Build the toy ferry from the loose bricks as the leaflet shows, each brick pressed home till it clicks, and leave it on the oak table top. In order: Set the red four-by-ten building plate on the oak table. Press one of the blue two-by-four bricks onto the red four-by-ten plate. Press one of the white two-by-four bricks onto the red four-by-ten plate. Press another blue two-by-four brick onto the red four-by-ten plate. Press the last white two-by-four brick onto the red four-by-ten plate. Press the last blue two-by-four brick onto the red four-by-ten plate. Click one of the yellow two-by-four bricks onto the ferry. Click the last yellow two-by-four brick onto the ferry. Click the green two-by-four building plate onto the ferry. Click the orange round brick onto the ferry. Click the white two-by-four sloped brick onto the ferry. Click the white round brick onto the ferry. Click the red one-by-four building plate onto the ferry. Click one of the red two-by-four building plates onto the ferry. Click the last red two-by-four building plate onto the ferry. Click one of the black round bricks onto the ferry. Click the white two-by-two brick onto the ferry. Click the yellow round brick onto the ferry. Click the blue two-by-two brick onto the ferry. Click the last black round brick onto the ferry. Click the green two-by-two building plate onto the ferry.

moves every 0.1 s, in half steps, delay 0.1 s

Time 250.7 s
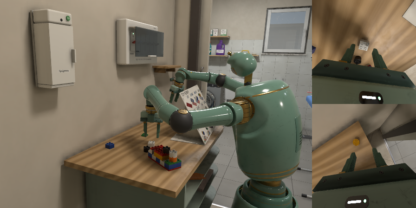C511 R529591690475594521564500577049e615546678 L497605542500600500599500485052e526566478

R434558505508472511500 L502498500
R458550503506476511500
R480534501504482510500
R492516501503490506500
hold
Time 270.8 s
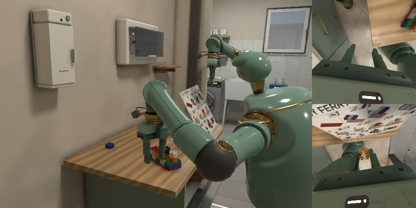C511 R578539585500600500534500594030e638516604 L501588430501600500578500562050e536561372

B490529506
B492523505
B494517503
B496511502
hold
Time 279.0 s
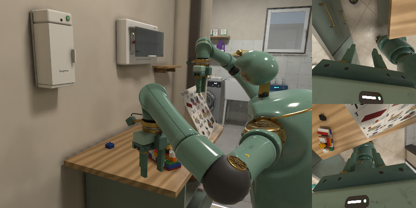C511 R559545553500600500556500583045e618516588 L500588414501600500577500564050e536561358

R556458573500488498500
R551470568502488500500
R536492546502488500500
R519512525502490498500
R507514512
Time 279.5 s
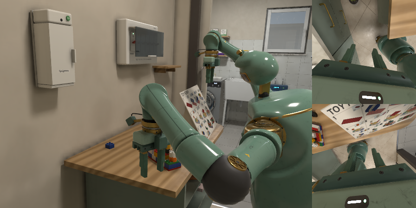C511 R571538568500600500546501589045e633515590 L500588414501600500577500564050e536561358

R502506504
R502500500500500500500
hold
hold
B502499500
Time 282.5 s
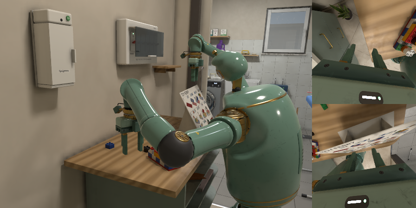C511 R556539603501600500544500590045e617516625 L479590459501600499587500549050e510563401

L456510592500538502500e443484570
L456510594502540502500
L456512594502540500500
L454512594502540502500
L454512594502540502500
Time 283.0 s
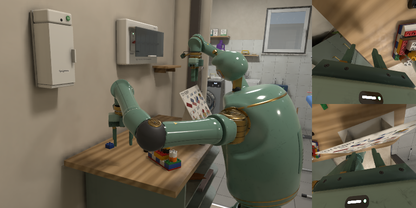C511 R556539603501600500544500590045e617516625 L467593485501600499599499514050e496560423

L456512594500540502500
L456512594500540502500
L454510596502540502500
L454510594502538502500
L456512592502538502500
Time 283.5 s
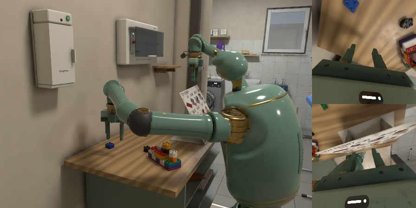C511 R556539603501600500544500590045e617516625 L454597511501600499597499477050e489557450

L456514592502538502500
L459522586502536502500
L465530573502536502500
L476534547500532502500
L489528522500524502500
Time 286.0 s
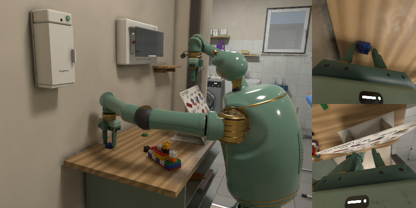C511 R556539603501600500544500590045e617516625 L445614532500600500580500440050e492563477

hold
L500498500
L500498500500500500460
L500498500500500500460
L500498500500500500464
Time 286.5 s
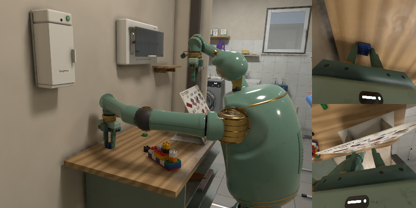C511 R556539603501600500544500590045e617516625 L445615532500600500580500440030e492563477

hold
hold
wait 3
L502478498
L504456498500496500500e500484496
L516440491500482500500
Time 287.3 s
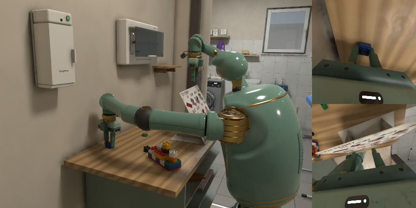C511 R556539603501600500544500590045e617516625 L445612532500600500580500441030e492561477

L533436485500468500500
L557438472500462500500
L578444461500462498500
L590452454500460498500
L594458452500458498500
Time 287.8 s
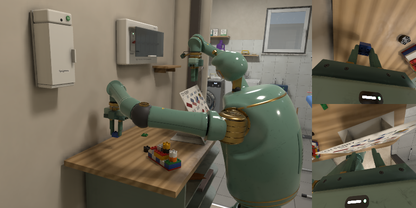C511 R556539603501600500544500590045e617516625 L459596525498600500595501468030e489556459

L596462452500456498500
L596468452500456496500
L598472450500456496500
L600476450500456496500e508492448
L600480450500458496500
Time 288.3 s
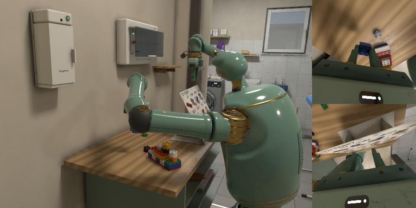C511 R556539603501600500544500590045e617516625 L485587512499600500600501508030e490555442

L600484450500458496500
L594498452500456498500e507508470
L584510459500458498500e505512476
L557518474500464496500
L527524487498474496500
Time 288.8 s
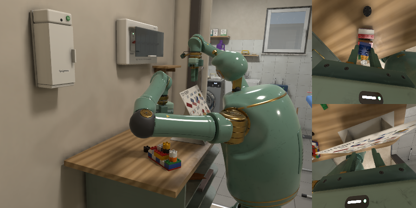C511 R556539603501600500544500590045e617516625 L509586500498600501589501546030e492559435

L510516496498486498500
L504504498
hold
hold
hold
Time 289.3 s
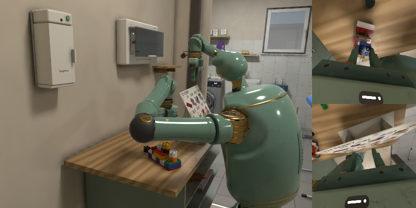C511 R556539603501600500544500590045e617516625 L511589499500600500584500554030e492560435

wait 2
L496502496
L492508492
L494518494
L498526498
L502524498
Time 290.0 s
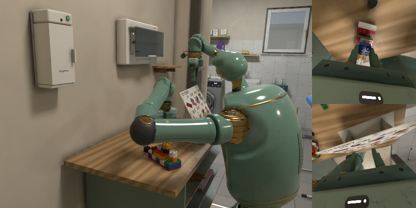C511 R556539603501600500544500590045e617516625 L509593498500600500584500554030e492562433

L504516496
L502510496
L500510498
L502508500
L502506500
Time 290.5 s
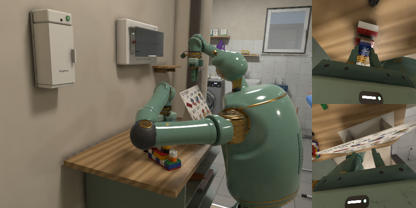C511 R556539603501600500544500590045e617516625 L509596497500600500584500554030e492565431

L502506500
L500510500
L500514500
L500516500
L500518500
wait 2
L500520500
hold
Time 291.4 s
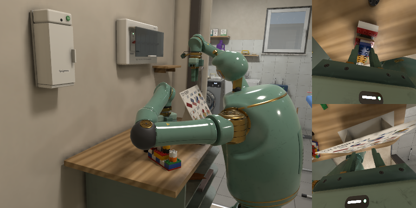C511 R557539603500600500544500590045e617516625 L509596497499600499584501554030e492565432

L500524500
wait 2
L500524500504500500500
hold
L500524500500500498500
L500524500496500494500
L500524500496500496500
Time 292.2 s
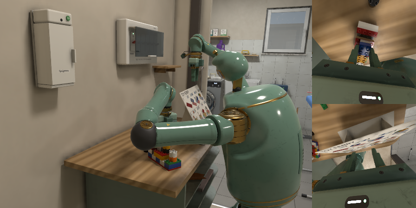C511 R557539603500600500544500590045e617516625 L509596497500600499584500554030e492565432

hold
L500524500502502498500
L502524500504502500500
hold
hold
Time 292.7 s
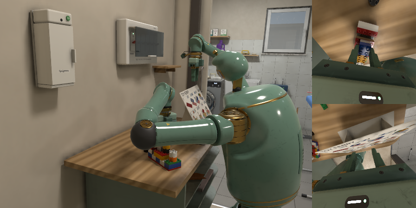C511 R557539603500600500544500590045e617516625 L509596497500600500584500554030e492565431

L500512500
L502504500
L502502498
L502502498504500500500
hold
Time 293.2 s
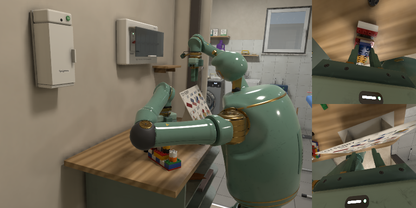C511 R556539603501600500544500590045e617516625 L510597497500600500584500554030e493565431

L502502500
L502504500
L502508500
L500510500
L500514500
hold
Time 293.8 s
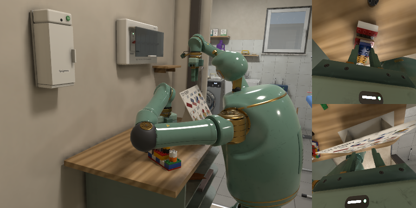C511 R556539603500600500544500590045e617516625 L510597497500600501584499554030e493566430

hold
L500512500
L500516500
L500518500
L500522500500502498500
hold
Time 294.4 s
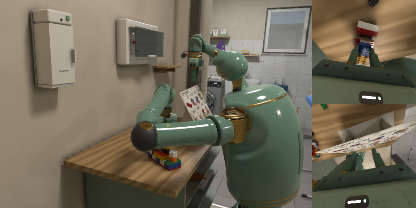C511 R557539603500600500544500590045e617516625 L510597497500600501584500554030e493566431

hold
L500512500
L502504500502500498515
L502502500
hold
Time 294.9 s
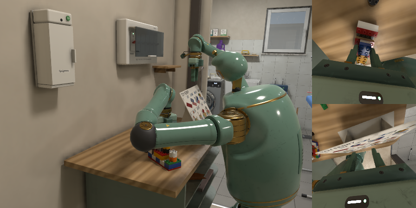C511 R556539603501600500544500590045e617516625 L510598497500600501584499554045e493566431

L502498498
hold
L500498500
hold
hold
hold
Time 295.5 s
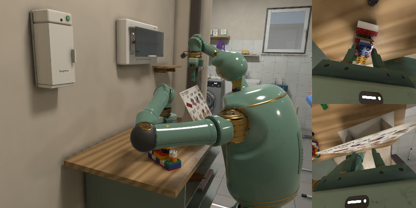C511 R556539603500600500544500590045e617516625 L510598497501600501584499554045e493566430

L500482500
L498462504498500500507
L487456523
L472462545
L461478566
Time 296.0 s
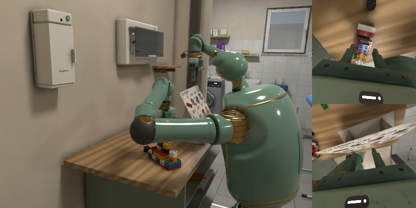C511 R556539603500600500544500590045e617516625 L506589502501600500584499554052e491560436

L453498578e487492571
L451518580500498502500e489508571
L453536574
L464556555500500502500
L477570535500500502500
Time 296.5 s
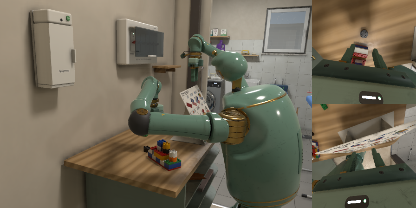C511 R556539603501600500544500590045e617516625 L495594521501600500584500554052e489560451

L491562516
L498542506
L500520500
hold
L500500500
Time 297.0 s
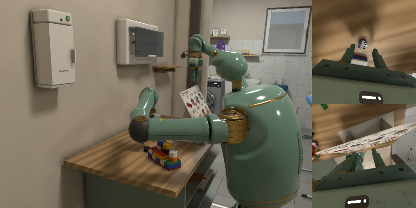C511 R556539603501600500544500590045e617516625 L493605524500600500584500555052e489567454

hold
L502500500
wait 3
L498512496
L496524492500498500500
L496530494
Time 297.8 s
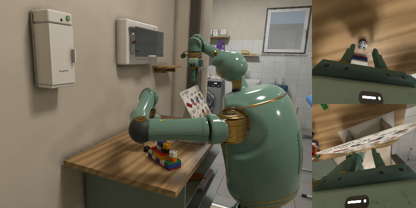C511 R556539603500600500544500590045e617516625 L493607524500600500584500555052e489569453

L498530498
L500528500
L502524498
L502512498
hold
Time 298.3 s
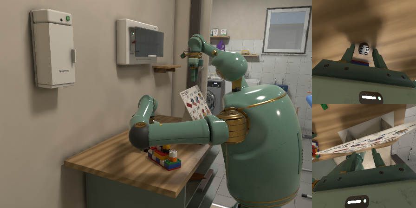C511 R556539603501600500544500590045e617516625 L492615523500600499583500555052e489573452

hold
L500500500500500502460
L500500500500500500460
L502498500500500500460
hold
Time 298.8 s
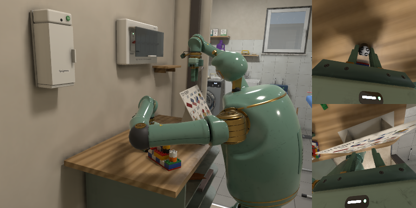C511 R556539603501600500544500590045e617516625 L492615523500600500583500555030e489573453

hold
hold
L500480500
L500456498
L502436498
L506422494e498458502
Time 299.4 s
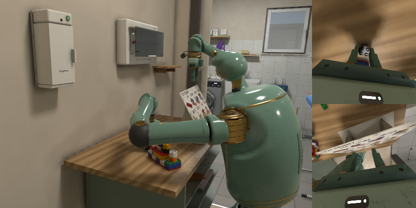C511 R556539603501600500544500590045e617516625 L492609523500600500583501555030e489568453

L513412481500502500500
L523412465
L536426447500502498500
L547446430
L555466420
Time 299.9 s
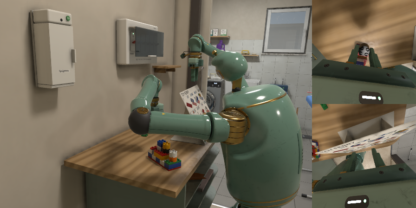C511 R556539603501600500544500590045e617516625 L498587514500600501584500554030e490556445

L559482414
L557494416500502498500
L551506426
L536518449
L519526473e507524480
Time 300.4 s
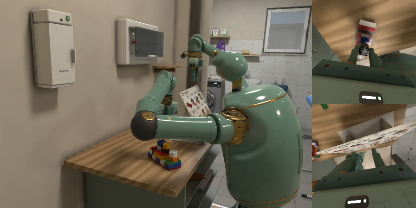C511 R556539603501600500544500590045e617516625 L512585493500600501585500553030e494559428

L508518490e502520494
hold
hold
hold
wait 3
L502508500500500502500
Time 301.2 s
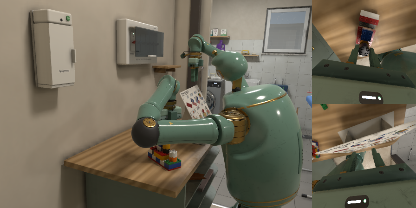C511 R556539603501600500544500590045e617516625 L514588491500600500585499553030e494561427

L502516500498498502500
L500514500
L500510500
L502508500
L502506500
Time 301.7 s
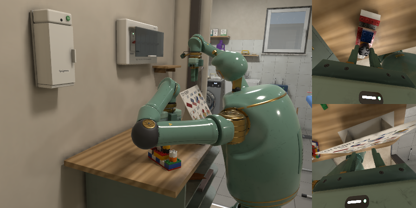C511 R556539603501600500544500590045e617516625 L514591491500600500584501554030e494563427

L500506500
L500506500
L500510500
L500514500
hold
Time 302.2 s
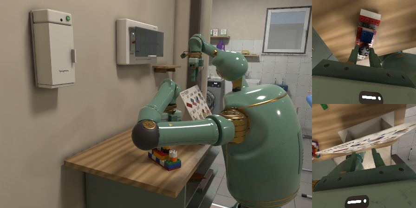C511 R556539603500600500544500590045e617516625 L514593491499600500584501554030e494564427

hold
L500504500
L500502500500500500515
hold
hold
L502498498
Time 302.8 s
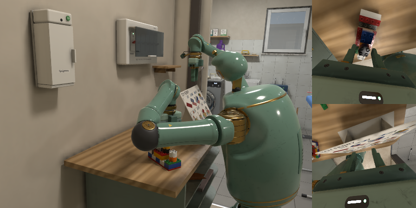C511 R556539603501600500544500590045e617516625 L514593491499600499584501554045e494564427

hold
hold
hold
L500480500
L500462504500498500500
L495456528500490500500
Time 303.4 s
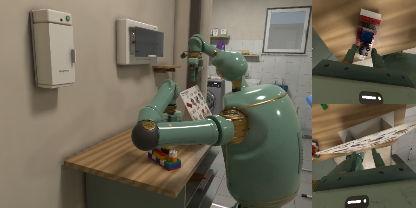C511 R556539603501600500544500590045e617516625 L513590491499600500584501554045e494561428

L488462557500482500500e484462559
L483478581500482500500
L482494593502484500500
L480504599502484500500
L478506599502484500500
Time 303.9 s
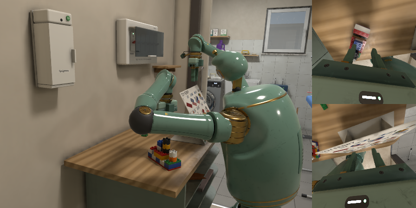C511 R556539603501600500544500590045e617516625 L510584510500600500575500566045e490555448

L478508599502484502500
L480514599502484502500
L480518599502482502500
L478522597502482502507e513498580
L480528595502482500500
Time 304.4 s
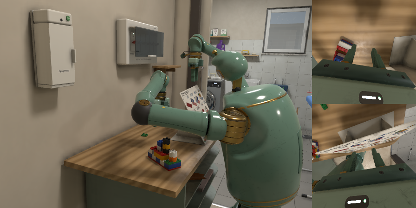C511 R556539603501600500544500590045e617516625 L504588537500600499564501577045e491554472

L480532595502482500500
L480538593502482502500
L480542589502484502500
L483548579502484502500
L487550567502484502500
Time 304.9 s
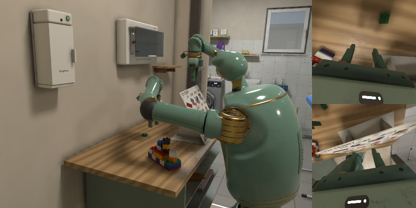C511 R556539603501600500544500590045e617516625 L498597562500600499550501587052e499558494

L492546542502486502500
L495536520502490502500
L498520508
L500506502502498500500
hold
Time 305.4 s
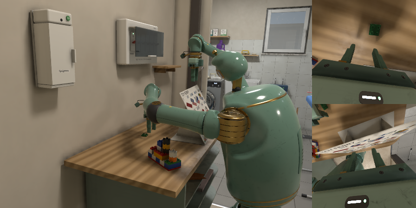C511 R556539603501600500544500590045e617516625 L496607570500600500542500591052e503563500

hold
hold
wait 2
L488494510500496500500
L477490525500492500500
L468490539500490500500
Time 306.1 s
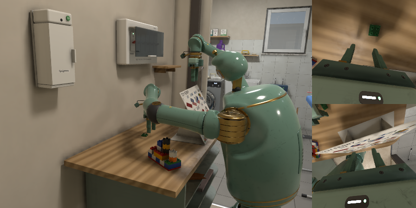C511 R556539603501600500544500590045e617516625 L494606572500600500539500592052e505561503

L462492544500490502500
L469502533500488502500
L481512521502490502500
L490510508502494502500
hold
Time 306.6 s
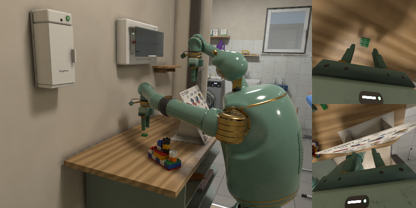C511 R556539603501600500544500590045e617516625 L487607580500600500531500595052e517559515

hold
hold
hold
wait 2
L502510500
L502522500498500500500
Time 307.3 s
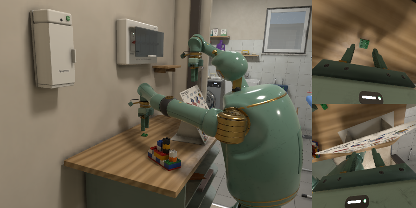C511 R556539603501600500544500590045e617516625 L486607581500600501530500595052e517559515

L500530500
L500530500
L500526498
L500522498
L502512500
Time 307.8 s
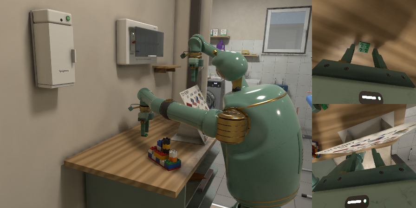C511 R556539603501600500544500590045e617516625 L486615581500600500530501595052e517564515

hold
hold
L500500498500500500460
L500500498500500500460
L500498500500500500460
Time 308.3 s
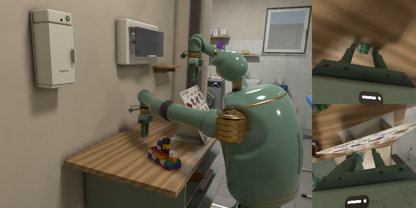C511 R556539603501600500544500590045e617516625 L487616581500600500530501595040e517564515

hold
L502498500
hold
hold
hold
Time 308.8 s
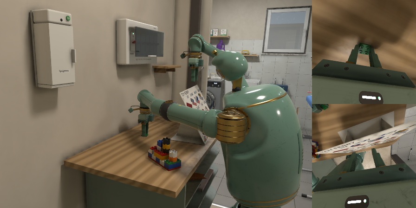C511 R556539603501600500544500590045e617516625 L487616581500600499530501595031e518564516

hold
L500478498
L502456496
L505438482502508500500
L511434464500518500500
L518440437500520498500
